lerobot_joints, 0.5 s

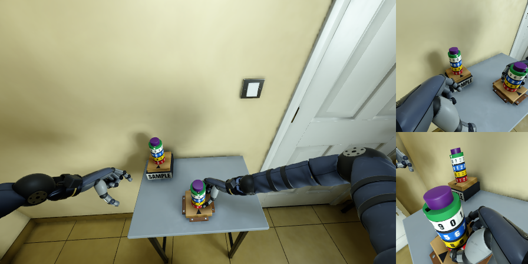R joints 77 37 -129 93 52 14 77, 449 -31 43, -35 65 -67, 87 48 1, 34, tips 15 13 125, 15 80 125, 6 45 63, -10 42 56, -22 41 51. L joints 110 84 -135 125 81 -23 38, 423 241 186, -10 -49 -87, -98 21 0, 51, tips 15 -2 124, 15 -92 125, 6 -44 74, -10 -41 66, -21 -39 60. Torso joints 739. Base. Camera 134 -5 680, 76 -4 -64, -6 -100 0
{"right_j1.pos": 76.8, "right_j2.pos": 36.8, "right_j3.pos": -128.9, "right_j4.pos": 93.3, "right_j5.pos": 52.1, "right_j6.pos": 13.7, "right_j7.pos": 77.1, "right_grip.pos": 36, "right_thumb_x.pos": 15.2, "right_thumb_y.pos": 12.9, "right_thumb_z.pos": 124.6, "right_index_x.pos": 15.1, "right_index_y.pos": 79.6, "right_index_z.pos": 125.5, "right_middle_x.pos": 6.4, "right_middle_y.pos": 44.7, "right_middle_z.pos": 62.8, "right_ring_x.pos": -10.1, "right_ring_y.pos": 42.4, "right_ring_z.pos": 56.1, "right_little_x.pos": -21.6, "right_little_y.pos": 41.4, "right_little_z.pos": 51.2, "left_j1.pos": 110.1, "left_j2.pos": 84.2, "left_j3.pos": -134.6, "left_j4.pos": 125.5, "left_j5.pos": 81.3, "left_j6.pos": -22.7, "left_j7.pos": 37.8, "left_grip.pos": 53, "left_thumb_x.pos": 15.1, "left_thumb_y.pos": -2.0, "left_thumb_z.pos": 124.3, "left_index_x.pos": 14.5, "left_index_y.pos": -91.6, "left_index_z.pos": 125.2, "left_middle_x.pos": 6.2, "left_middle_y.pos": -43.8, "left_middle_z.pos": 74.2, "left_ring_x.pos": -9.7, "left_ring_y.pos": -40.6, "left_ring_z.pos": 66.3, "left_little_x.pos": -21.4, "left_little_y.pos": -39.0, "left_little_z.pos": 59.6, "t1.pos": 739.0, "forward.pos": 0.0, "left.pos": 0.0, "turn_left.pos": 0.0}

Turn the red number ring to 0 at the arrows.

{"right_j1.pos": 83.8, "right_j2.pos": 22.7, "right_j3.pos": -142.0, "right_j4.pos": 76.3, "right_j5.pos": 26.4, "right_j6.pos": 38.0, "right_j7.pos": 103.1, "right_grip.pos": 20, "right_thumb_x.pos": 14.5, "right_thumb_y.pos": 25.4, "right_thumb_z.pos": 123.5, "right_index_x.pos": 16.1, "right_index_y.pos": 68.4, "right_index_z.pos": 124.4, "right_middle_x.pos": 6.4, "right_middle_y.pos": 44.8, "right_middle_z.pos": 62.7, "right_ring_x.pos": -10.5, "right_ring_y.pos": 41.9, "right_ring_z.pos": 56.6, "right_little_x.pos": -21.0, "right_little_y.pos": 40.5, "right_little_z.pos": 51.8, "left_j1.pos": 110.0, "left_j2.pos": 84.2, "left_j3.pos": -134.6, "left_j4.pos": 125.4, "left_j5.pos": 81.3, "left_j6.pos": -22.5, "left_j7.pos": 37.8, "left_grip.pos": 53, "left_thumb_x.pos": 15.3, "left_thumb_y.pos": -1.2, "left_thumb_z.pos": 124.0, "left_index_x.pos": 14.7, "left_index_y.pos": -90.9, "left_index_z.pos": 125.0, "left_middle_x.pos": 6.3, "left_middle_y.pos": -43.9, "left_middle_z.pos": 74.3, "left_ring_x.pos": -9.7, "left_ring_y.pos": -40.6, "left_ring_z.pos": 66.3, "left_little_x.pos": -20.8, "left_little_y.pos": -39.1, "left_little_z.pos": 59.1, "t1.pos": 739.7, "forward.pos": -0.1, "left.pos": 0.0, "turn_left.pos": 0.0}
